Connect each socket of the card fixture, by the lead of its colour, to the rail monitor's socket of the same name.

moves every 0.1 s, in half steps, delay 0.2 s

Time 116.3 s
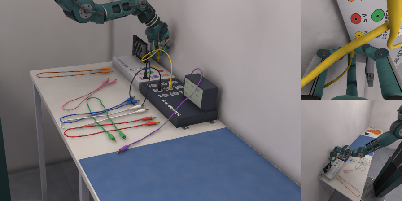C527 R516643647513592538404502529007t500489652i513508652m492505652e442586588

hold
hold
R498510503504498505500
R495522508508496510500
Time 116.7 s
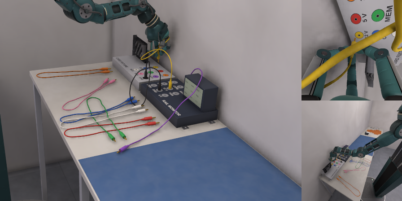C527 R516643647513592538404502529007t500489652i513508652m492505652e442586588

R493526510510494511500
R495524508510496511500
R495514504507498507500
hold
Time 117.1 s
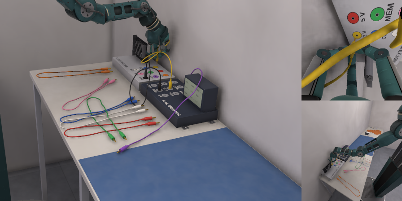C527 R515646649507590542404496526007t500489652i513508652m492505652e444584588

hold
hold
hold
hold
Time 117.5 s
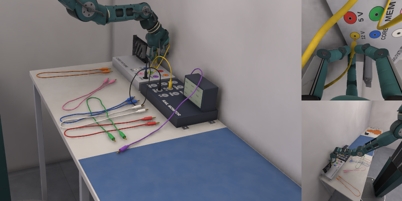C527 R515648650504589545404492525007t500489652i513508652m492505652e444584587

hold
hold
hold
hold
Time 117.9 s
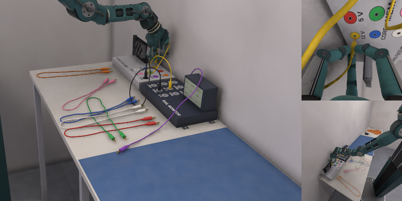C527 R515648650504589545404492525007t500489652i513508652m492505652e444584587

hold
hold
R502502501499500497500
hold
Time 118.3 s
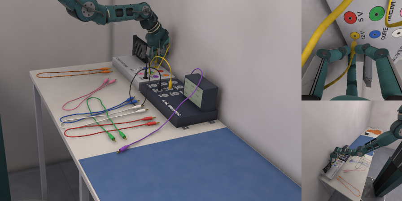C527 R515648650504589545404492525007t500489652i513508652m492505652e444584587

R500504500t500511495i487493493m513492492
R500504500
R500506500
R500508500
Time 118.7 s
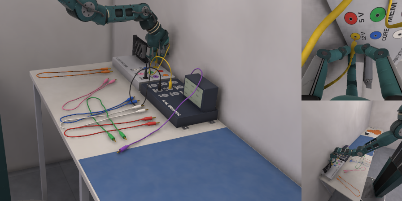C527 R515649650505589545403493525007t500489652i513508652m492505652e444584587

R500508500
R500508500
R500510500
R500512500
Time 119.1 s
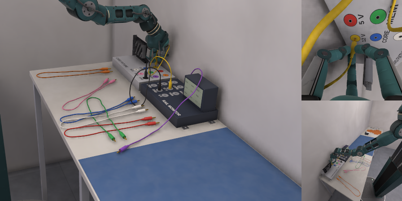C527 R515651650505589545403493525007t500489652i513508652m492505652e445583588

R500514500t500513493i485491491m516491490
R498518499500500500500t500514492i483490489m518490488
R498522499t500516491i481489488m519489487
R500520500
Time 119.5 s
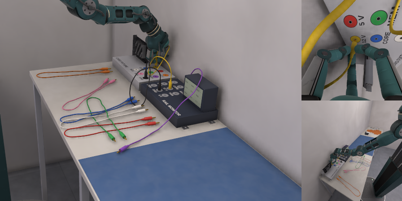C527 R515652650505589545403493525007t500490652i513508652m492505652e445583588

R500520500
R500524500
R500528500
R499530502
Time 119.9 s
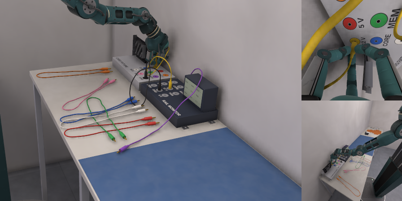C527 R515653650506589546403493525007t500490652i513508651m492505652e446582588

R499530502
hold
hold
R500512500t500514492
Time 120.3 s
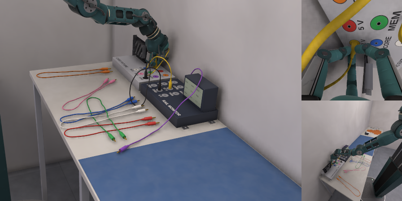C527 R515654650506589546403493525007t500490651i514508651m492505651e447581589

R500502500500500500500t500509495i486492493m513493492
R500502500t500499499i496497498m501499498
R500500500t500491501i502501501m492504501
R498496499t500490501i503502501m491505501
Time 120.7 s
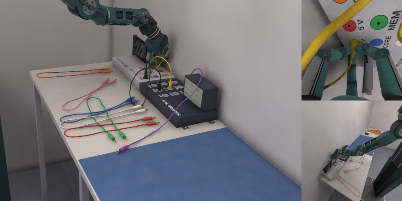C527 R515654650506589546403493525007t500490651i514508651m492505651e446582588

R497490498t500492501i504502501m492505501
R497478498t500497501m496502501
R498464499501502498500i501500500
R494452498510506495500t500501500
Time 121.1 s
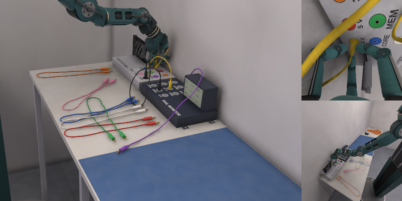C527 R515651649506589546403493525024t500479653i517510653m483510652e444585587

R486446496524512492500m501500500
R466448490544524495500
R445458488558536502500
R430474486567544515500t500501499
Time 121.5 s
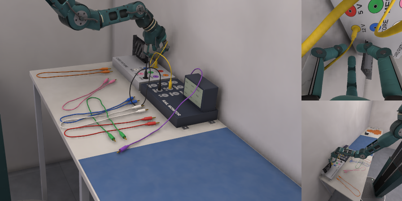C527 R513642649513582556405494531023t500480653i517510652m483510653e438591582

R424488489566546526500
R421500489565546535500
R426502490565546540500
R428502489562546545500
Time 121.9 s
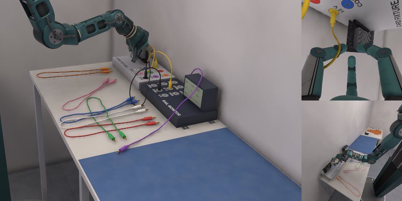C527 R496637647529547583426456551023t500480652i517510652m483510653e416605565

R431500493558544547500t500503500i498499500m503498500
R431500493557544549500t500505500i496497500m505497500
R431498493557546551500m505497500
R431498493555544555500t500506500i495497500m505497500
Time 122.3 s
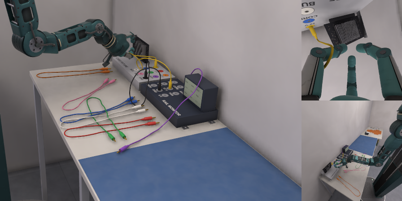C527 R482636646546522586464416541019t500481653i516509653m485509653e403608555

R429496495551542557500t500506500i495497500m505497500
R429496499550542559500t500506500i495497500m505497500
R423498500548542562500t500507499i495497500m506497499
R416498498546540565500t500507499i495497500m506497499
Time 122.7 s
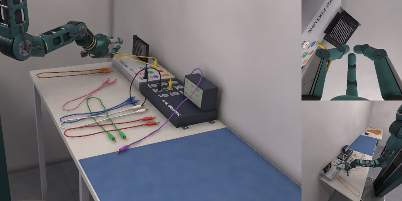C527 R470635645567512574510401507006t500488653i510506653m491505653e396608548

R425494502543540566500t500506500i495497500m505497500
R436510504539542568500t500506499i494497499m506497499
R449528505532544568500m505497499
R468548505523546567500t500504498m504498497
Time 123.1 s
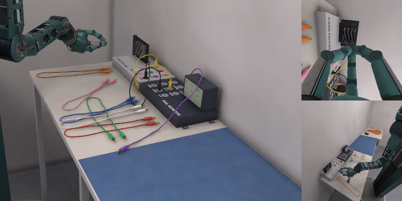C527 R453635644578527557551420468000t500492654i507504654m493504655e395608543

R482558505515548565500i496498497m503498497
R493560503508546553500
R501556503503540543500t500505498i495497497m505497497
R503546502498530532500t500505498i494496497m506496497
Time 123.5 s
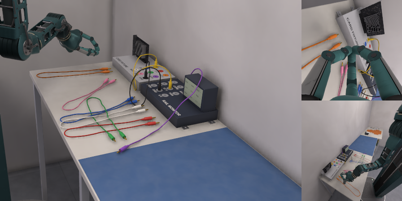C527 R448646644576553538564450441000t500492654i507504654m493504654e397608548

R504534500498520522500t500505497
R504520500500510512500
R503506499500504504500
Rt500506497i493496496
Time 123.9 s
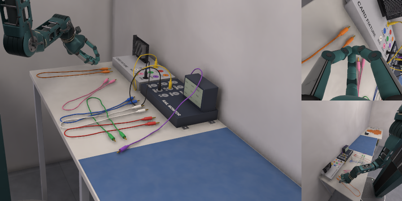C527 R449656644569569523560464429000t500493654i507504654m493504654e399608556

Rm507496496
Rm506496496
hold
hold
hold
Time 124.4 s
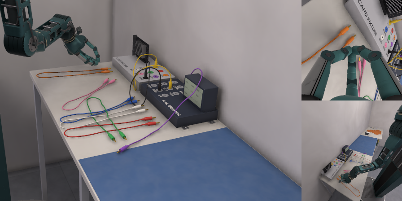C527 R449656644569569522560464428000t500493654i507504654m493504654e400608556

hold
hold
Rt500505497
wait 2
R511506505
R523512508t500501498i498499497m502499497
R531516511t500494499i504502499m495503499
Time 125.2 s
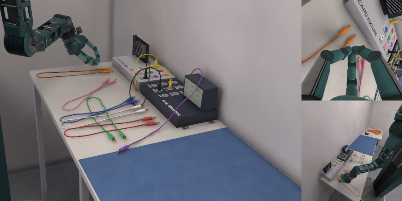C527 R449656644569569522560464429000t500492653i507504654m493504654e400608556

R533518512500502500500t500490499i508505499m491505499
R530520510
R525522509
R516524505
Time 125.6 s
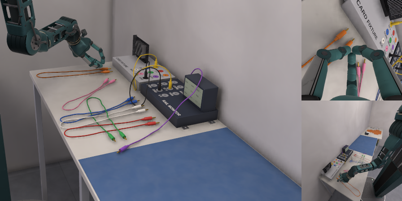C527 R455660647569569521559464428011t500485652i511507652m488507652e402608561

R511522502
R504518500t500501500
R500514500m501499500
R500510500
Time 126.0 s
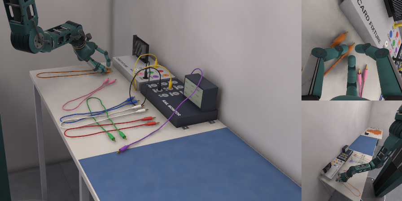C527 R459664648569569521559463428019t500482652i515509652m484509652e403607563

R500506500t500501500i498499500m502499500
R500506500t500504501i496498500m504498500
R500508500i496498500m504498500
R500510500500500500500t500501501i495497500m502499500
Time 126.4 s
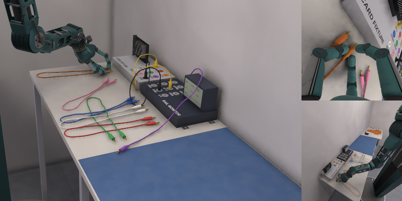C527 R459666648569569522559464428016t500484652i515508652m486508652e403607563

Rt500500499i497498498m504498498
Rt500501498i497498497m505497497
hold
R499500497m504498498
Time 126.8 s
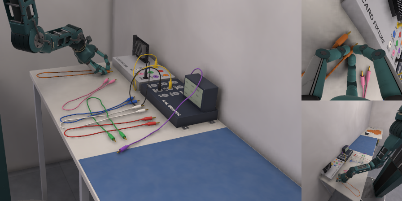C527 R459666648569569522559464428009t500487652i510506652m487507653e403607563

R499492497t500501500
R500480500
R500468500i501501501m502499499
R502460501500494500500
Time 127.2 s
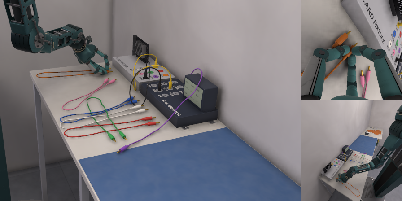C527 R459666648569569522559464428008t500486651i508504650m488507652e403607563

R508456503500490500500
R522458510500486500500
R537466517500482500500
R544480521500486500500
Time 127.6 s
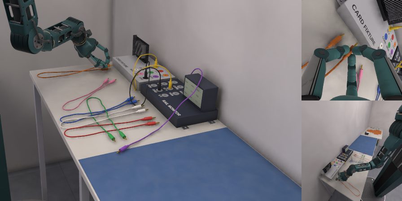C527 R460657648568569525563464431009t500486652i509505650m488507652e404607563

R542492523500490500500
R534504517
R526510512
R516512508
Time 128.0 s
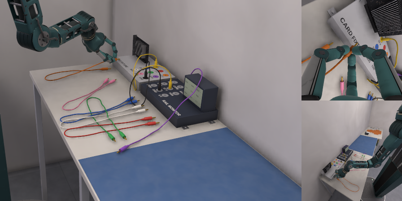C527 R469653653565569532569464438009t500486652i509505651m488507652e409606568

R507514504
R502510501502500497500
R498508499504500493500
R497506498503500492500t500501500m501499500
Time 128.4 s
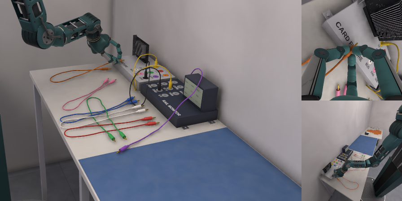C527 R471656654565569532569464438009t500486652i509505651m488507652e410605570

R498506499503500492500t500499500m499500500
R498508499504500493500t500498500i501501500m499501500
R497510498504500493500i502501500
R497510498503500495500
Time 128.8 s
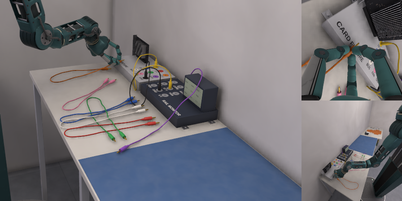C527 R471657654568565533567462437009t500486652i509505651m487507652e409606568

R498508499m499500500
hold
R500502500498500499500i498499499
hold
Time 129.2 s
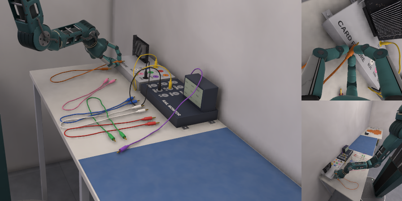C527 R471658654571561535566461436014t500484652i512507651m486508652e408606567

R500502500500500500500i497498499
R500502500
Ri496498499
Rt500501501i501501501m502499501
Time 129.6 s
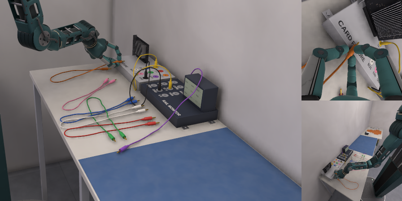C527 R471658654571561535566460436014t500484652i512507651m486508652e408606567

Rt500504501i502501501m504498501
Rm504498500
Rt500506500m506497500
Rt500503499i497498499m505497498
Rt500508495i489494494m511493493
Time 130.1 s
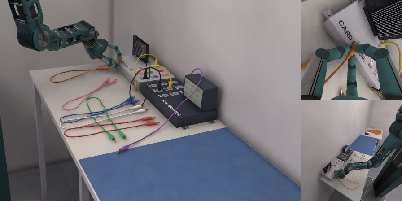C527 R471659654571561535566460436012t500487653i514508652m488507653e408606567

Rt500514492i483490490m518490488
Rt500514492i482490489m518490488
Rt500514492i481489489m519489487
Ri483490489
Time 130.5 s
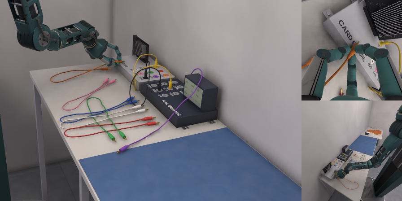C527 R471658654571561535566460436009t500488652i513507652m489506653e408606567

R500502500i483490490
R500500500
R500498500
R500494500
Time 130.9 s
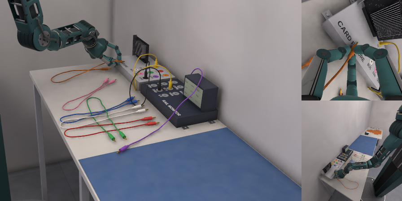C527 R471658654571561535565460436007t500489652i512507651m490506652e408606567

R500486500
R500470500
R500454500499498497500
R498440499498488482500
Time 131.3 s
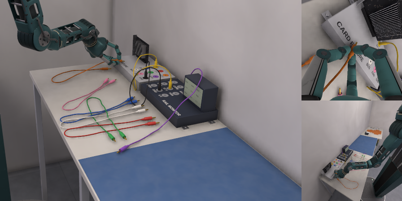C527 R471657654571561535566460436007t500489652i511506651m490506652e408606566

R498432496493476462500
R506432487484466447500
R519438474474462438500
R536458463460462436500
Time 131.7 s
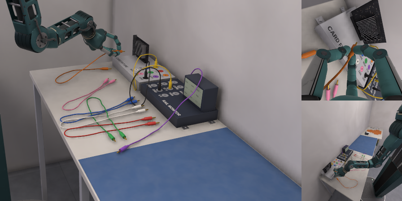C527 R471644654575552540565450443007t500489652i511506651m490506652e405607563

R547482457452464438500
R552498453444466442500
R551502454439466446500
R549504453435466453500
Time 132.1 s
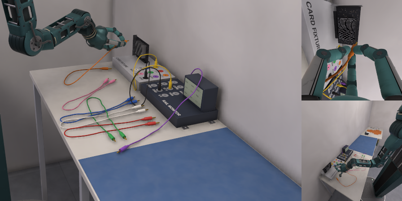C527 R479634646580527554541410484007t500488652i511506651m490506652e403608557

R549504453433466456500
R551502454430466462500
R551502454426468467500
R552500453423468472500
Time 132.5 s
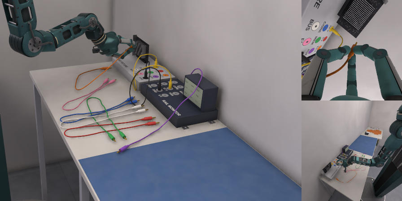C527 R490635636574528561505407536007t500488652i511506651m490506652e405608558

R554500454421468478500
R558500452420470484500
R559498450418474490500
R561496447416476498500
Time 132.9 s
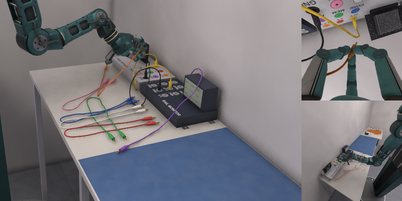C527 R500636627567545559478437574007t500488652i511506651m490506652e409607561

R564498446415480507500
R563508450420484520500
R558518459428488527500
R543532471448492526500
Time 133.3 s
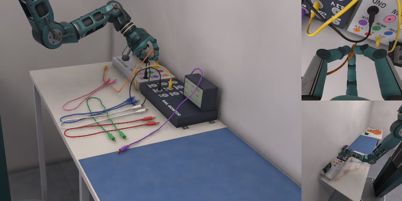C527 R513636614559573533461491591007t500488652i511506651m490506652e421603570

R525544480465496520500
R509544489482498512500
R501536498
R498522499
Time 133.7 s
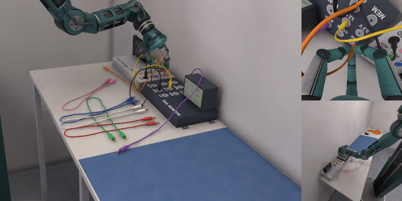C527 R522643606543590503453519586007t500488652i511506651m490506652e436593580

hold
hold
hold
hold
